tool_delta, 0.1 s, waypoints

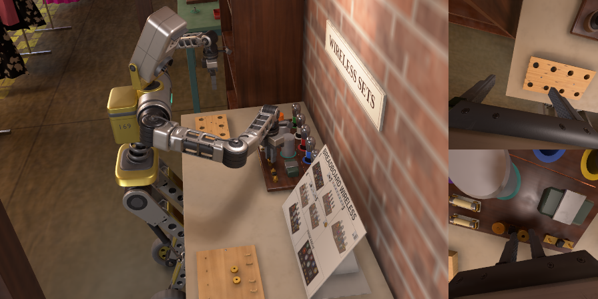R 102 1153 1551, -1 100 0, 57 0 -82, 23. L -127 1024 2002, 0 100 0, 9 0 -100, 110. Base. Camera 1216, -4 58 82, 100 7 0

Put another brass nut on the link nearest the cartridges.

R500500500499501501510 L501500500 B501500500
